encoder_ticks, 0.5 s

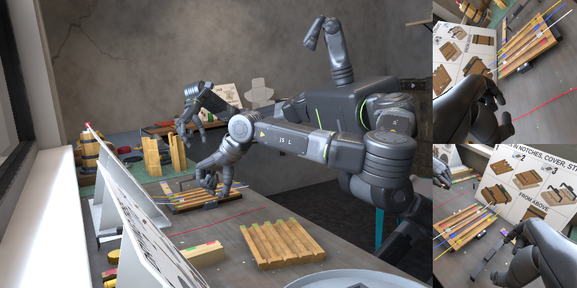R joints 75 59 -35 102 97 -82 21, 506 -244 152, -18 38 -91, 90 43 0, 35, tips 15 12 124, 15 81 125, 6 43 74, -10 40 66, -21 39 59. L joints 90 49 -69 103 85 -62 -20, 560 146 68, 25 4 -97, -38 92 -6, 5, tips 18 -33 106, 18 -61 108, 6 -43 74, -10 -40 66, -21 -39 59. Torso joints 170. Base. Camera 793 1083 390, -26 -95 -18, -95 28 -12
2902,2724,1644,3206,3146,1115,2282,35,15,12,124,15,81,125,6,43,74,-10,40,66,-21,39,59,3068,2610,1265,3221,3014,1346,1820,5,18,-33,106,18,-61,108,6,-43,74,-10,-40,66,-21,-39,59,170,0,0,2048

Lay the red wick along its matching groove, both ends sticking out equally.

2902,2724,1644,3206,3146,1115,2281,35,15,12,125,15,81,125,6,43,75,-10,40,67,-21,39,60,3050,2602,1268,3191,3052,1345,1794,4,18,-33,106,18,-61,108,6,-43,75,-10,-40,66,-21,-39,60,170,0,0,2048
